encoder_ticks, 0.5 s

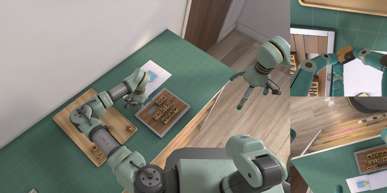R joints 111 40 -82 110 -115 131 116, 423 -180 306, 0 0 -100, 0 100 0, 142, tips 0 -82 147, 71 41 147, -71 41 147. L joints 74 48 -75 105 -144 119 98, 496 273 70, 4 6 -100, 10 99 6, 19, tips 0 35 147, 7 -5 147, -7 -5 147. Torso joints 380. Base. Camera -81 235 1046, 54 0 -84, 1 -100 1
3312,2504,1114,3298,744,3540,3370,142,0,-82,147,71,41,147,-71,41,147,2884,2595,1198,3242,406,3403,3165,19,0,35,147,7,-5,147,-7,-5,147,380,0,0,2048

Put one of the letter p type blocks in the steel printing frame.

3313,2504,1115,3299,744,3540,3371,142,0,-82,147,71,41,147,-71,41,147,2940,2429,1091,3212,398,3370,2955,4,0,26,145,4,1,144,-4,0,145,380,0,0,2048
